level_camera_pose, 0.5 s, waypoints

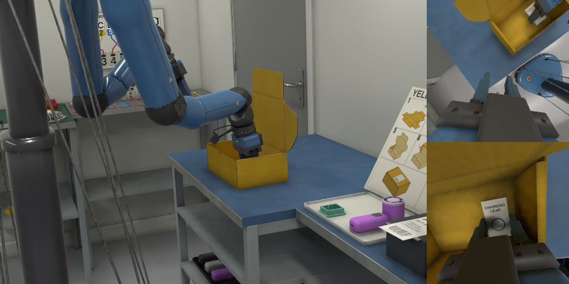R 84 512 1719, 14 99 6, 36 1 -93, 48. L -109 323 1937, 39 92 -4, -46 16 -87, 35. Base. Camera 534, -1 23 97, 100 6 0
R521628680514599506536501407048 L473581734539592496454516413035 B500500500

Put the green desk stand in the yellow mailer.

R521628680514599506536501407059
